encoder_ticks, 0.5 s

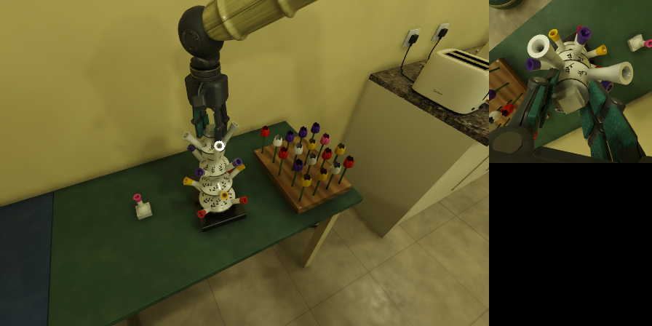R joints 141 13 12 85 -21 -60 91, 842 -248 318, 0 -1 -100, 98 20 0, 40. Torso joints 637. Base. Camera 506 109 706, 38 -58 -72, -82 -57 3
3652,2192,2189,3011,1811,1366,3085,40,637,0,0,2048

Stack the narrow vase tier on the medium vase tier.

3651,2190,2189,3009,1812,1365,3086,1,637,0,0,2048
